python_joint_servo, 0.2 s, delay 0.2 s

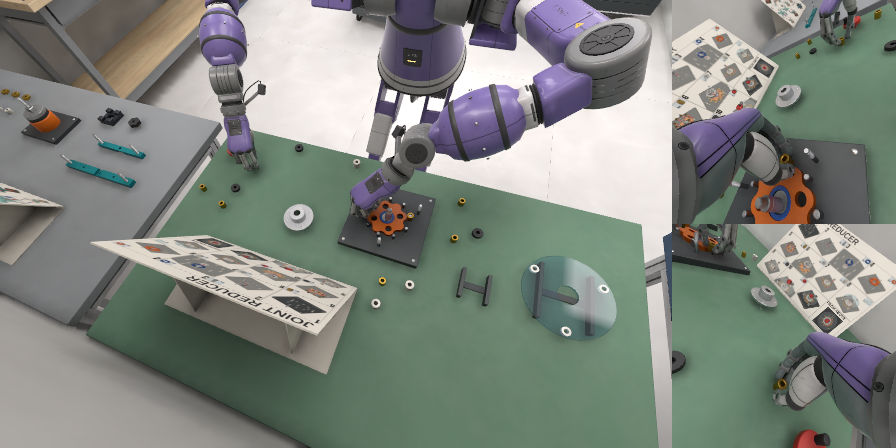R joints 48 91 -44 115 79 -32 3, 432 -353 20, 0 0 -100, 91 42 0, 15, tips 15 31 124, 24 61 125, 6 62 125, -10 40 66. L joints 130 31 -125 109 66 -31 43, 493 18 40, -3 3 -100, -64 76 4, 11, tips 15 -34 124, 24 -60 126, 6 -59 125, -10 -43 56. Torso joints 419. Base. Camera 876 135 696, -42 -24 -88, -36 93 -8
right.servo_j([0.830, 1.587, -0.767, 2.013, 1.373, -0.551, 0.047])
right.gripper.move(0.015)
right.move_thumb(0.015, 0.031, 0.124)
right.move_index(0.024, 0.061, 0.125)
right.move_middle(0.006, 0.062, 0.125)
right.move_ring(-0.010, 0.040, 0.066)
left.servo_j([2.275, 0.546, -2.176, 1.901, 1.155, -0.534, 0.749])
left.gripper.move(0.011)
left.move_thumb(0.015, -0.034, 0.124)
left.move_index(0.024, -0.060, 0.126)
left.move_middle(0.006, -0.059, 0.125)
left.move_ring(-0.010, -0.043, 0.056)
torso.move(0.419)
base.move(0.000, 0.000, 0.000)

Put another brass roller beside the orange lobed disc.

right.servo_j([0.828, 1.586, -0.768, 2.014, 1.364, -0.547, 0.053])
right.gripper.move(0.000)
right.move_thumb(0.015, 0.036, 0.124)
right.move_index(0.024, 0.056, 0.125)
right.move_middle(0.006, 0.056, 0.125)
left.servo_j([2.341, 0.591, -2.172, 1.954, 1.228, -0.555, 0.702])
left.gripper.move(0.021)
left.move_thumb(0.015, -0.028, 0.124)
left.move_index(0.024, -0.065, 0.126)
left.move_middle(0.006, -0.066, 0.125)
left.move_ring(-0.010, -0.040, 0.063)
